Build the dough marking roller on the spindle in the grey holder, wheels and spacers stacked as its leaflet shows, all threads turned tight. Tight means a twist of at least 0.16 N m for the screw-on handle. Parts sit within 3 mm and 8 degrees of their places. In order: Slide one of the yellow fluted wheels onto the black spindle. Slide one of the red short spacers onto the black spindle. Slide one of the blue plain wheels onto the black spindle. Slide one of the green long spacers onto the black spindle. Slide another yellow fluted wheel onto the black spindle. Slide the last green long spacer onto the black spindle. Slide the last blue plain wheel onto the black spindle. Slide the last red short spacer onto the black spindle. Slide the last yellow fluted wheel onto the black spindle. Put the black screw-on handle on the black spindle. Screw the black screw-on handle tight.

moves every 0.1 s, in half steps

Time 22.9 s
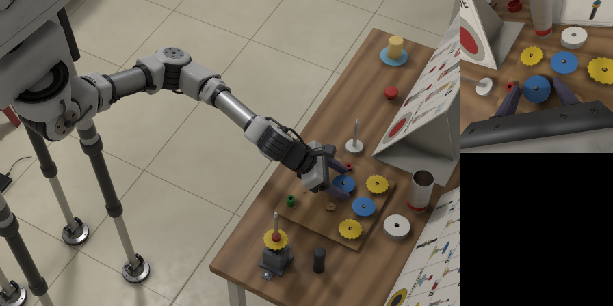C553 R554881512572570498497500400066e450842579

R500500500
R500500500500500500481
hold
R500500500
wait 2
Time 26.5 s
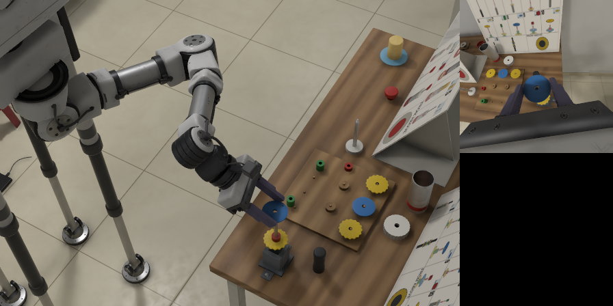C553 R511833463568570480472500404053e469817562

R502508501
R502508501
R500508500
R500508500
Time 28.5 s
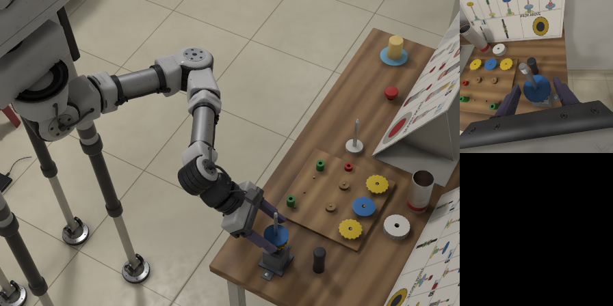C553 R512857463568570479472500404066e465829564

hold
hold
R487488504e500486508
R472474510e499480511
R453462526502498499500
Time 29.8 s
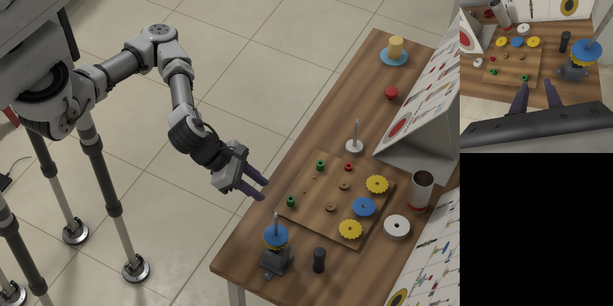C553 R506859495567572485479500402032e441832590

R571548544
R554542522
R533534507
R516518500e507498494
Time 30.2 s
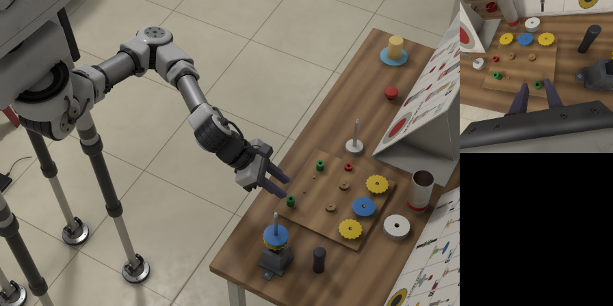C553 R518868501567573486480500402032e439836590

Re504492499
hold
hold
R506512498
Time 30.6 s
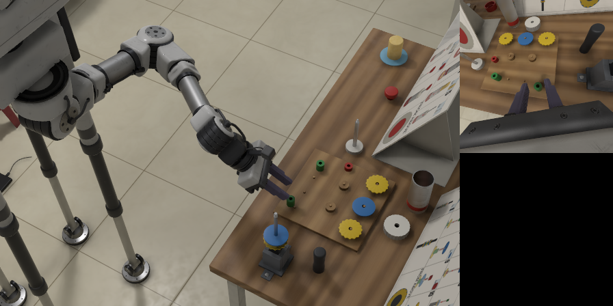C553 R518869501567573486480500402032e439835590

R512526499
R516538498501500502500
R514540498
R510534499
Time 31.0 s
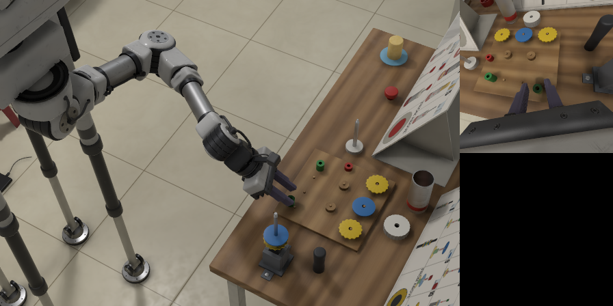C553 R521876501566573486480500402032e440838589

R504526501
R500514500
hold
hold
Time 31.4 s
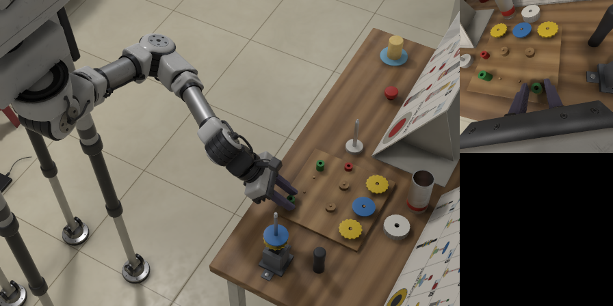C553 R522879501567573486480500402032e439840588

R500500500500500500481
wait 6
R500500500500500500492
hold
hold
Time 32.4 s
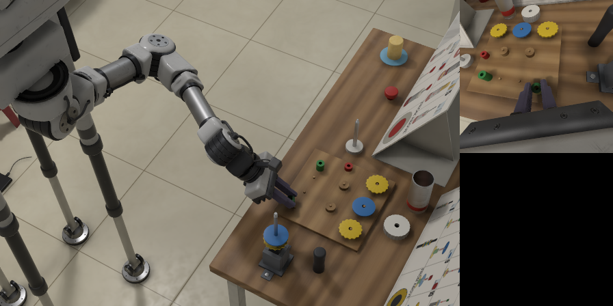C553 R522879501566573486480500402019e439840588

R500484500
R500464500
R499442496
R495428489500502500500
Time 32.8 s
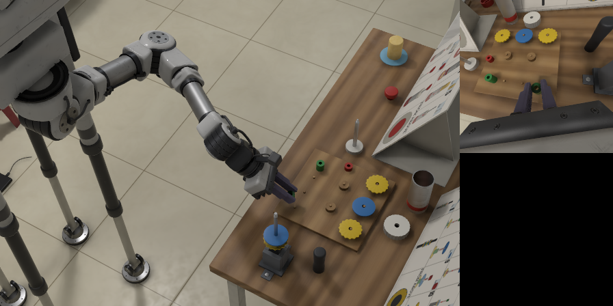C553 R522873500567573486480500402019e441837589

R487418475500504500500
R477412463
R467414451500504500500
R460418445
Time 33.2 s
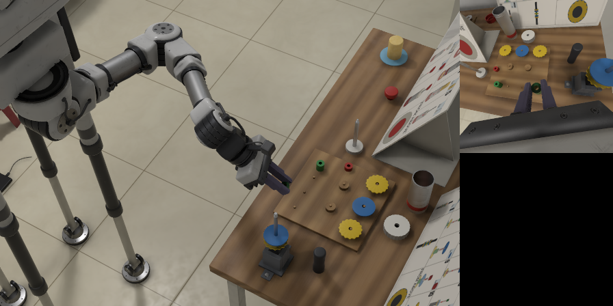C553 R517855493566573484477500403019e447828586

R457420444500504500500e545450469
R455422442500504500500e546446464
R456424440500504500500e547448460
R459428437500504500500e549450451
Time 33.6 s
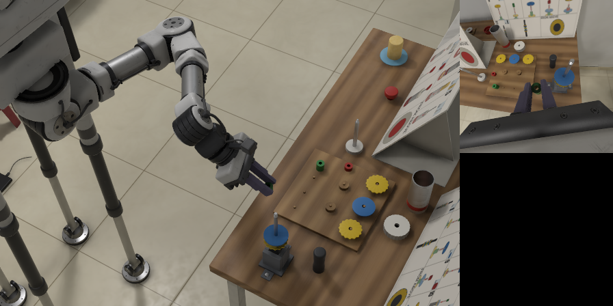C553 R508838481566573483475500403019e457817578

R474440428500504500500e554450439
R490458422500504500500
R506484434500504500500
R512502455
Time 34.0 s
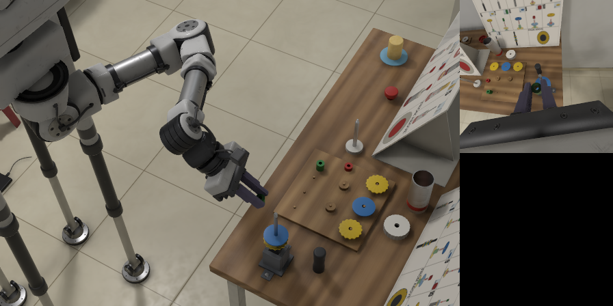C553 R504829468565573481472500404019e467809565

R511506478
hold
hold
hold
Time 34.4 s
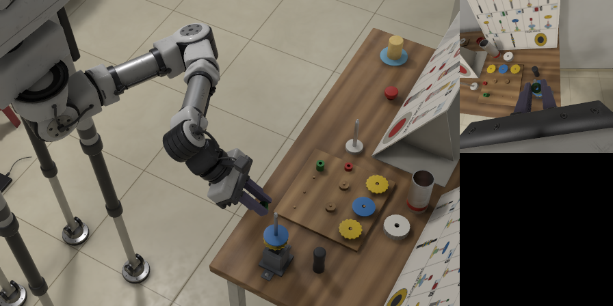C553 R506830464565573481472500404019e468809563

R512502499
R524502497
R531502498
R526502497
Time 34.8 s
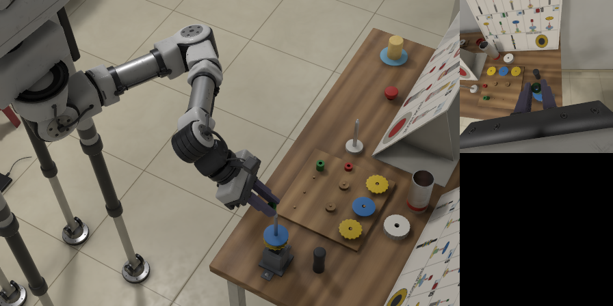C553 R511830464565573481472500404019e469809562

R516506500
R506508498
R500508500
R500508500
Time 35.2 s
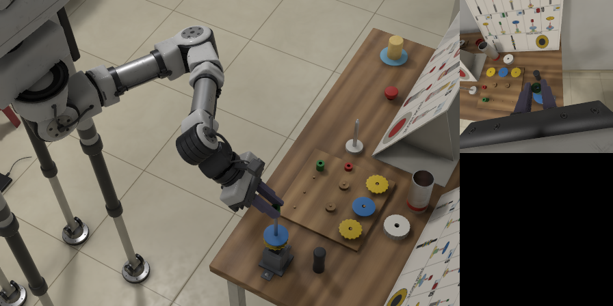C553 R512832463565573481472500404019e469810562

R500506500
hold
hold
hold
R500520500
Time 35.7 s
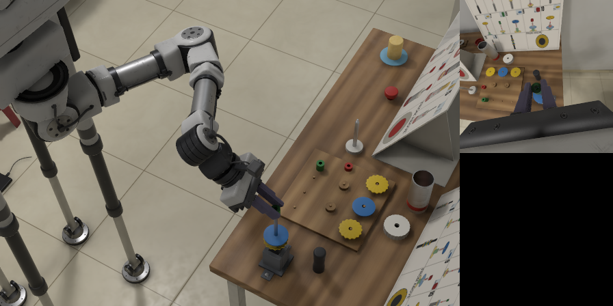C553 R512832463565573481472500404019e469811562

R501544502
R501566502
R500574500
R500568500
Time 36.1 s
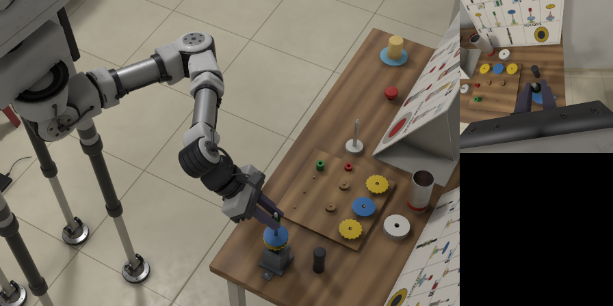C553 R512845463565573481471500404019e468817563

R501552502
R500530500
R500512500500500500513
R500504500
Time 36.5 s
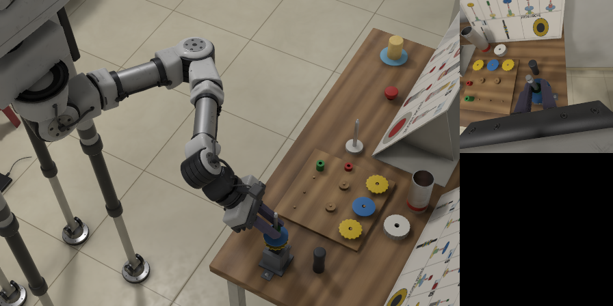C553 R512852463565573481472500404019e467821564

hold
hold
hold
hold
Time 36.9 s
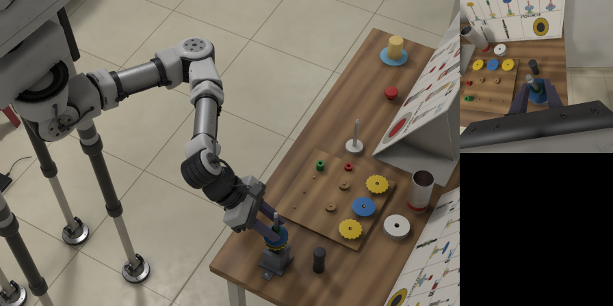C553 R512852463565573481472500404032e467821564

hold
hold
R487484504
R470468513500502500500
R457456533500508500500
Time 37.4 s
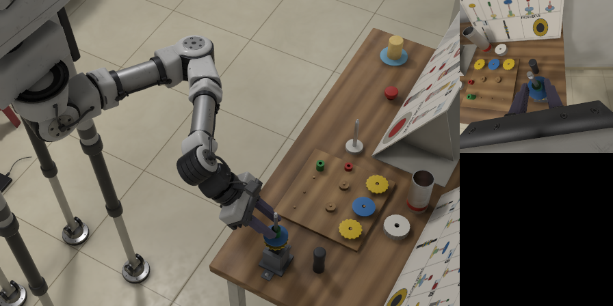C553 R510850464565573481471500404032e466820565

R457456556499516498534
R481476580499522498500
R508502595499526498500
R537522595499526498500
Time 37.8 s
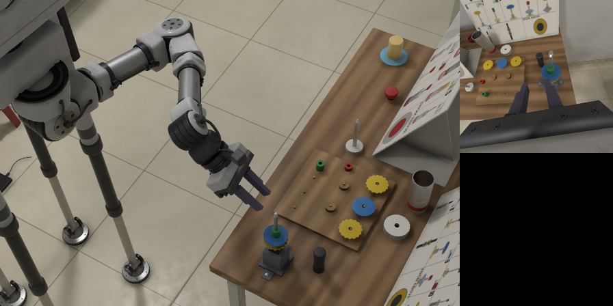C553 R505844480563572471457500410032e452821584

R555532586499526498500
R574536571499526498500
R587538552499526498500
R597540527499526498500
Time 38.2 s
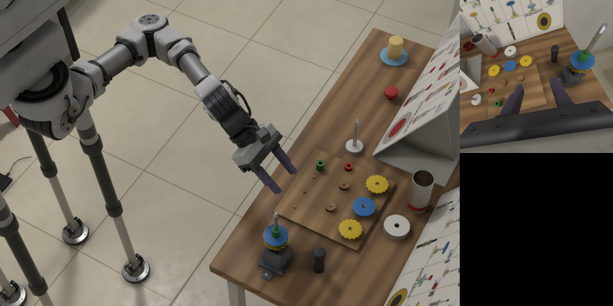C553 R520851494557571458441500419060e438828593

R601538505499526498500
R601538482499528498500
R598540464499526498500
R587546448499526498500
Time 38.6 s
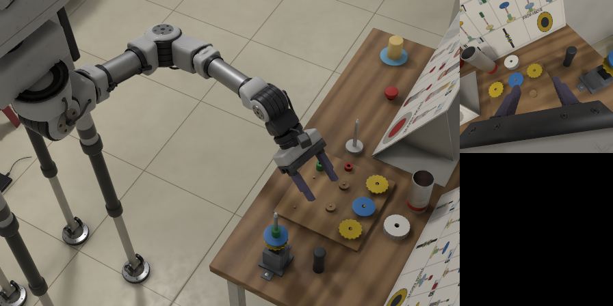C553 R541860492548570447426500433066e448830585

R573548442499524498500
R550544450499520498500
R530536465499514498500
R511522480
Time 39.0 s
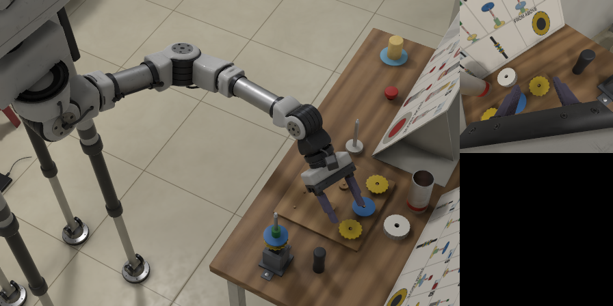C553 R552869482540570440417500444066e458835573

hold
hold
hold
R505512495
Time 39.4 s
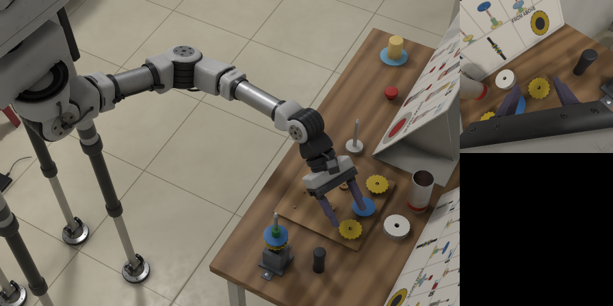C553 R552870481540569440417500445066e458835572

R507526490
R507538488
R507540490
R505534495
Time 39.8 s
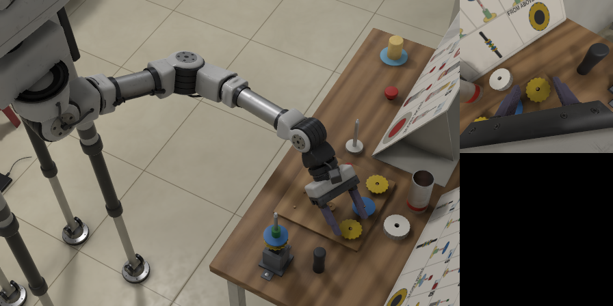C553 R554877479540569440417500445066e459838570

R501526498
R500516500
hold
hold
